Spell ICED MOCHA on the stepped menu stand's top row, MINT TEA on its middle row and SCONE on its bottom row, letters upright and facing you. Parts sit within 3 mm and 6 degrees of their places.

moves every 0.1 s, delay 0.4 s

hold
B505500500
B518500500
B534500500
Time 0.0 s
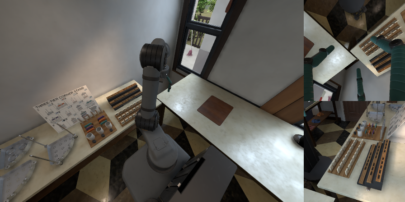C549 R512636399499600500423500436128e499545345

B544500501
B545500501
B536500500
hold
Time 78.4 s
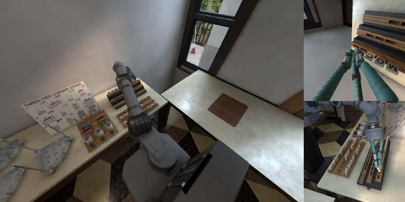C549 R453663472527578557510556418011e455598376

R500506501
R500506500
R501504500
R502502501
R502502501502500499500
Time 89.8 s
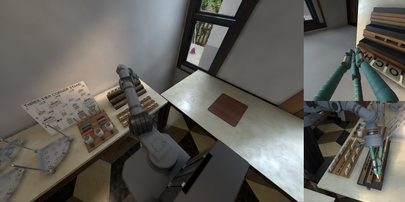C549 R458667479530572562510562423012e457606380

R497503501502499500500
hold
hold
hold
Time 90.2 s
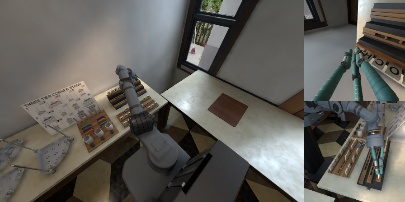C549 R456668480530570564511565424014e456607378

hold
R500501501500500500500
hold
hold
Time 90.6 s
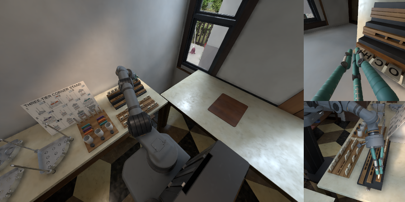C549 R457668480530570565511565425013e456607378

hold
R500500500
hold
hold
hold
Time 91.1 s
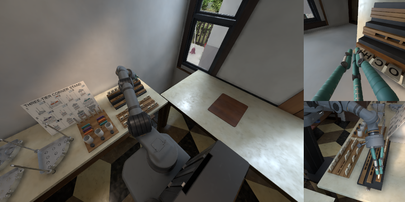C549 R457668480530570565511565425013e456607378

R499500501500500500513
hold
R500501501
hold
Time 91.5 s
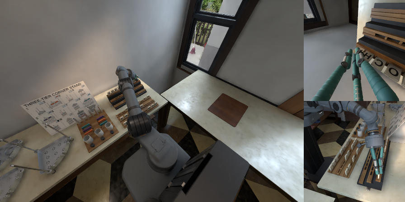C549 R457668480530570565511565425013e456607378

hold
R499493500
R497485501500500501500
R497483492500500500500
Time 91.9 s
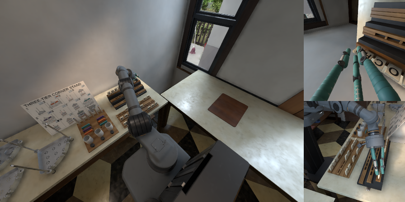C549 R457668480530570565511565425026e456607378

R498487478498500498500
R494493463497500496500
R494500452497500495500
R494506446496501494500
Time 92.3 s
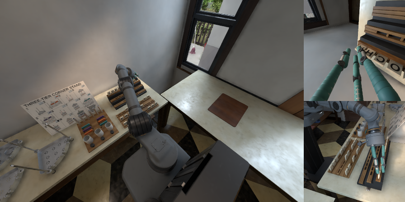C549 R456663479530570565511565425026e455603377

R494509445495502494500
R494512446495502494500
R495513446495501494500
R494513446495501494500
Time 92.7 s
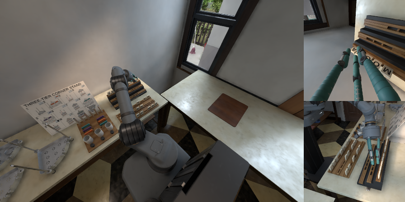C549 R454662460534571562516561422026e449592363

R494513446496502494500e485498470
R494515447496502494500e486500470
R494516446495501494500e487501471
R494515447495501494500e487500473
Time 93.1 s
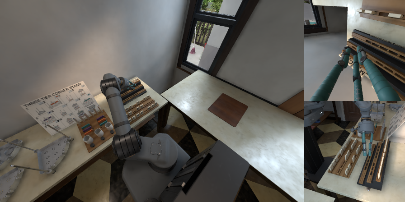C549 R451667437540572557520554418026e443587348

R494515447495502494500
R494516447495502494500
R494516448495501494500
R494515452496501495500
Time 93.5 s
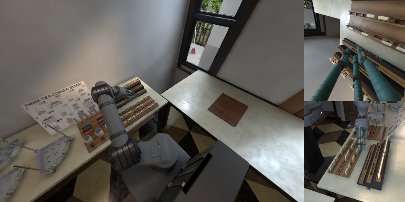C549 R448674414546571553523548415026e437587335

R494514457497501495500
R495511466497501496500
R496508475497501497500
R498505486
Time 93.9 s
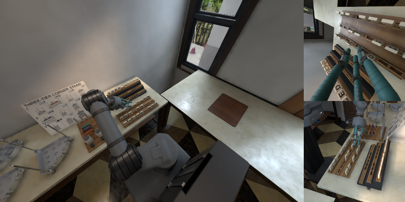C549 R445680392552570548525541412026e431587324

R499502495
R500500499
hold
hold
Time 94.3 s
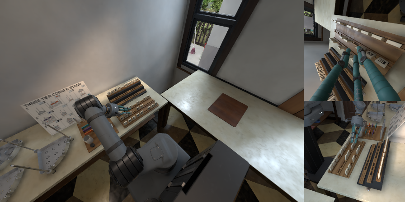C549 R444684381556569545526537411026e428589319

R503503501
R506508502
R508511503
R507513504
R504510503
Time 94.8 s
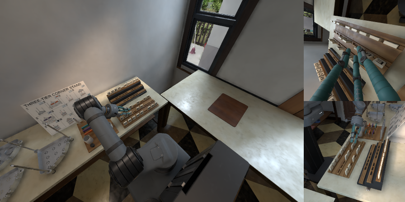C549 R444684381556570545526536411026e428589320

hold
R500500500
hold
R500500500500500500483
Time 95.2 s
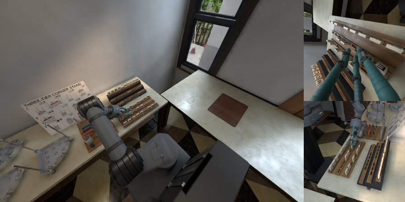C549 R447689382556570545526536411026e428592322

hold
R500500500
hold
hold
R500500500500500500497
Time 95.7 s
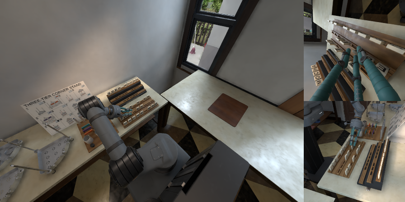C549 R447689382556570545526536411022e428592322

hold
R500495500
R500488500
R496481505500500501500
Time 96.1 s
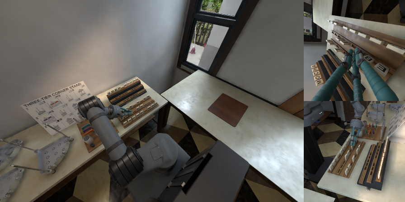C549 R447689382556570545526536411011e428592322

R489476512501500503500
R480473522501500504500
R473472530501500505500e499491508
R468475536502499506500
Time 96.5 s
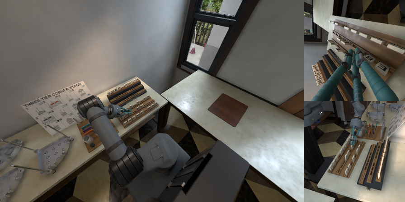C549 R447686382556570545526537411011e429588321

R465479538502499506500
R464483539502499506500
R464488540503499506500
R465493539503499506500
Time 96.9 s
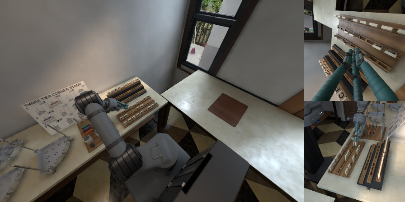C549 R437674393551573546524540411011e428584325

R465498538502499506500
R472505532502499505500
R480511524502499504500
R488512513
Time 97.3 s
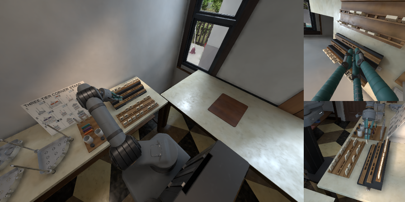C549 R422668409544575549521544413011e424589335

R495510504
R499506501
hold
R500501500
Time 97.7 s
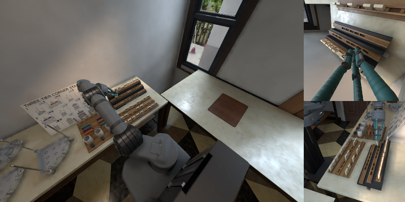C549 R411670421540577550518547414011e422599344

R500501500500500501500
R500500500
hold
R500501499
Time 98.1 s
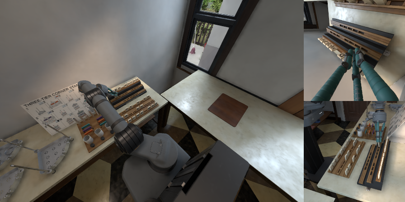C549 R410672422539577551519547414011e422600345

R500504498
R500506498
R500506499
R501505500
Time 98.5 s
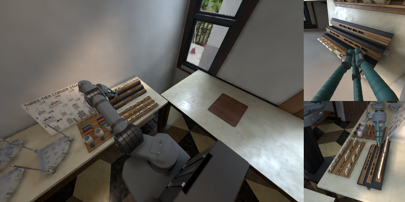C549 R410672422538577551518548414011e422599344

R502503501e501505498
R502501501501500499500e499505499
R500502500502500498500e497508498
R498504499503500496500e495508497
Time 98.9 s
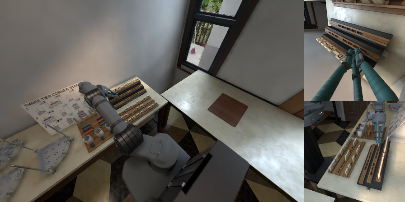C549 R410674421538577551518548414011e422601344

R497503500503500496500e495510498
R496502502502500498500
R495501503501500499500
R494501504501499499500
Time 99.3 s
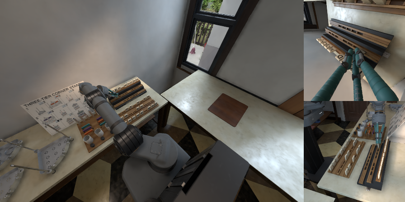C549 R411675421540575552519549415011e420603343

R494502504502499499500
R495503502
R496504501502499500500
hold
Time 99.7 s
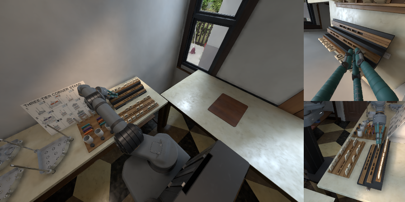C549 R409676422543572554521550416011e419608344

hold
hold
R500501500500500500500
hold
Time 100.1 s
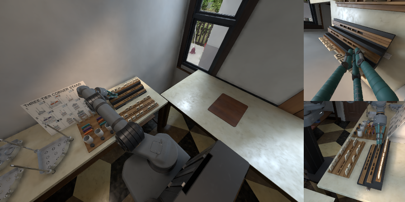C549 R409677422545570555522551417011e418610344

hold
hold
R499500501500500500515
hold
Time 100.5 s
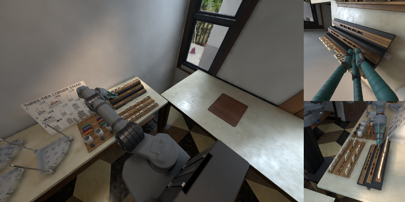C549 R409677422545570555522551417011e418610344

hold
hold
hold
hold
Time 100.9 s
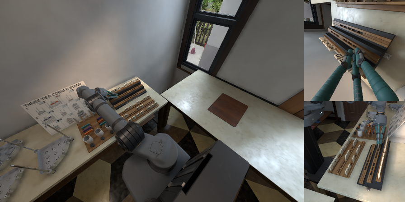C549 R409677422545570555522551417019e418610344

R500498500
R498492501500499501500
R501486500
R513483496499500499500
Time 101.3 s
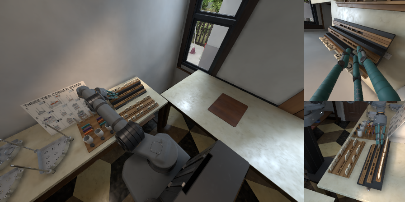C549 R409677422545570555522551417026e418610344

R527487492498501498500
R541494488498501497500
R549502484497501496500
R551507482497501496500
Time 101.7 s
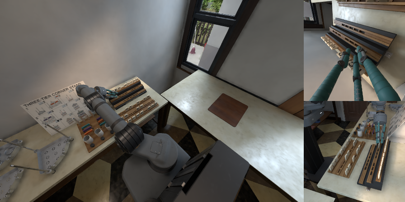C549 R411672421544571555523551417026e419604342

R551511482497501496500e520486490
R551513482496501496500e521491492
R550514482496502496500e520493496
R550515482497502496500e520497496
